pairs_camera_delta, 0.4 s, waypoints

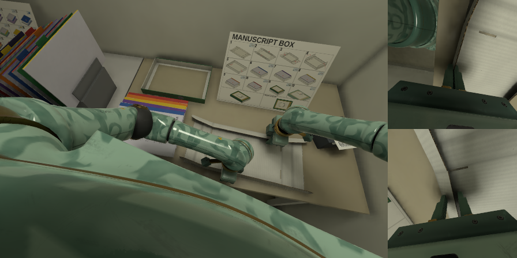R 329 41 716, 3 35 94, -22 92 -33, 26. L 124 169 645, 1 47 88, 23 -86 46, 1. Base. Camera 1477, 0 -45 -89

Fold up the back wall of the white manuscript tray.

R: position x=-2 y=+8 z=+4 rotation rx=-0.8 ry=-0.3 rz=-0.2 grip=-1 | L: position x=+1 y=-2 z=+2 rotation rx=+0.4 ry=-0.4 rz=-0.2 grip=-1 | base forward=+0 left=+0 turn_left=+0.0
